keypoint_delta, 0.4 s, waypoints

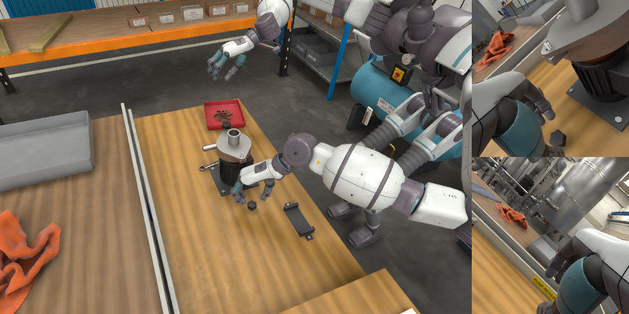R -46 571 1077, -44 89 -9, -75 -42 -51, 43, tips 21 26 153, 30 89 155, 6 90 155. L 69 763 632, 0 100 0, 100 0 2, 46, tips 21 -25 153, 30 -91 155, 6 -92 154. Base. Camera 1528, 1 68 73, 100 -2 0

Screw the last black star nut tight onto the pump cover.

R498500500503502502497498498t500500500m500501500 L500502500495500500505500500t500500500i500500500m500501500 B500500500
